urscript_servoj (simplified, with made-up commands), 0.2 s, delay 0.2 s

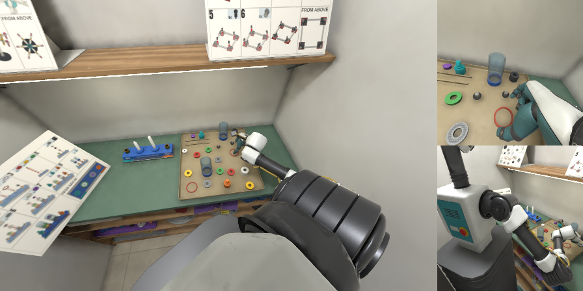R joints -17 44 103 14 -48 77, 413 -460 69, 28 25 -93, 67 -75 0, 47, tips 15 4 124, 15 89 125, 6 44 75, -10 40 66, -21 39 60. Torso joints 442. Base. Head -38 50. Camera 51 -53 720, 51 -39 -77, -62 -79 0
servoj([-0.2929, 0.7639, 1.8012, 0.2455, -0.8431, 1.3429])
rq_move(130)
set_thumb([0.015, 0.004, 0.124])
set_index([0.015, 0.089, 0.125])
set_middle([0.006, 0.044, 0.075])
set_ring([-0.010, 0.040, 0.066])
set_little([-0.021, 0.039, 0.060])
set_torso([0.442])
set_base([0.000, 0.000, 0.0000])
set_head([-0.6641, 0.8724])

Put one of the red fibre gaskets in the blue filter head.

servoj([-0.2659, 0.7113, 1.7460, 0.2292, -0.8163, 1.2964])
rq_move(129)
set_index([0.015, 0.090, 0.125])
set_base([0.000, 0.000, 0.0001])
